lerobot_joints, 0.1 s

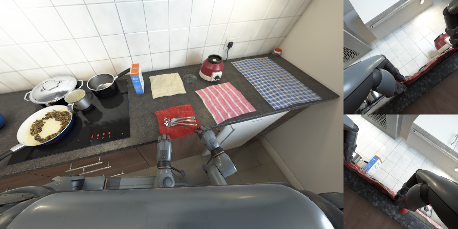R joints -37 12 -18 104 -24 28 24, 422 -162 913, 76 31 -57, 54 21 82, 0, tips 16 39 125, 24 50 125, 6 51 126, -13 47 121. L joints 14 31 -90 94 -77 -90 117, 386 17 913, 82 2 -57, -57 -1 -82, 0, tips 16 -38 125, 24 -52 125, 6 -51 125, -13 -48 121. Torso joints 776. Base. Head -2 55. Camera 122 -3 1520, 57 -2 -82, -3 -100 0
{"right_j1.pos": -36.8, "right_j2.pos": 11.5, "right_j3.pos": -17.9, "right_j4.pos": 104.5, "right_j5.pos": -24.1, "right_j6.pos": 27.7, "right_j7.pos": 24.4, "right_grip.pos": 0, "right_thumb_x.pos": 15.6, "right_thumb_y.pos": 39.3, "right_thumb_z.pos": 124.6, "right_index_x.pos": 23.7, "right_index_y.pos": 49.6, "right_index_z.pos": 124.6, "right_middle_x.pos": 5.6, "right_middle_y.pos": 50.9, "right_middle_z.pos": 125.6, "right_ring_x.pos": -12.6, "right_ring_y.pos": 47.4, "right_ring_z.pos": 121.3, "left_j1.pos": 14.3, "left_j2.pos": 31.3, "left_j3.pos": -89.9, "left_j4.pos": 93.7, "left_j5.pos": -77.1, "left_j6.pos": -89.7, "left_j7.pos": 117.1, "left_grip.pos": 0, "left_thumb_x.pos": 16.4, "left_thumb_y.pos": -38.3, "left_thumb_z.pos": 124.6, "left_index_x.pos": 23.9, "left_index_y.pos": -51.5, "left_index_z.pos": 125.3, "left_middle_x.pos": 5.6, "left_middle_y.pos": -50.8, "left_middle_z.pos": 125.2, "left_ring_x.pos": -12.6, "left_ring_y.pos": -47.9, "left_ring_z.pos": 121.2, "t1.pos": 776.2, "forward.pos": 0.0, "left.pos": 0.0, "turn_left.pos": 0.0, "pan.pos": -1.9, "tilt.pos": 55.1}

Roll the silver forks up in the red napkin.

{"right_j1.pos": -36.8, "right_j2.pos": 12.3, "right_j3.pos": -18.2, "right_j4.pos": 105.7, "right_j5.pos": -24.6, "right_j6.pos": 25.6, "right_j7.pos": 25.3, "right_grip.pos": 0, "right_thumb_x.pos": 18.3, "right_thumb_y.pos": 59.4, "right_thumb_z.pos": 117.1, "right_index_x.pos": 22.9, "right_index_y.pos": 38.6, "right_index_z.pos": 120.3, "right_middle_x.pos": 5.6, "right_middle_y.pos": 44.8, "right_middle_z.pos": 122.7, "right_ring_x.pos": -13.0, "right_ring_y.pos": 47.2, "right_ring_z.pos": 121.3, "left_j1.pos": 14.3, "left_j2.pos": 31.9, "left_j3.pos": -89.5, "left_j4.pos": 95.2, "left_j5.pos": -76.1, "left_j6.pos": -89.1, "left_j7.pos": 116.1, "left_grip.pos": 0, "left_thumb_x.pos": 17.3, "left_thumb_y.pos": -49.3, "left_thumb_z.pos": 120.8, "left_index_x.pos": 22.9, "left_index_y.pos": -43.7, "left_index_z.pos": 122.3, "left_middle_x.pos": 5.6, "left_middle_y.pos": -47.8, "left_middle_z.pos": 124.1, "left_ring_x.pos": -13.1, "left_ring_y.pos": -48.3, "left_ring_z.pos": 121.2, "t1.pos": 776.2, "forward.pos": 0.0, "left.pos": 0.0, "turn_left.pos": 0.0, "pan.pos": -1.9, "tilt.pos": 55.1}
